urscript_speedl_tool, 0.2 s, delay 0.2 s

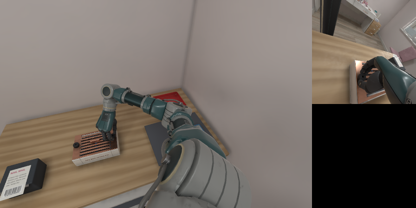R -216 610 409, 0 100 0, -27 0 -96, 19, tips 16 30 124, 24 64 125, 6 64 125, -10 42 56, -22 42 51. Base. Head -64 44. Camera 693, 0 69 72, 100 0 0

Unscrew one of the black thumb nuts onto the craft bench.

speedl(in_tool([0.000, -0.001, -0.002, -0.01, -0.02, 0.04]), a=5)
rq_move(244)
set_thumb([-0.002, -0.008, 0.001])
set_index([0.000, 0.000, 0.000])
set_middle([0.000, 0.000, 0.000])
set_ring([0.000, 0.000, 0.000])
set_little([0.000, 0.000, 0.000])
set_base([0.000, 0.000, 0.00])
set_head([0.00, 0.00])
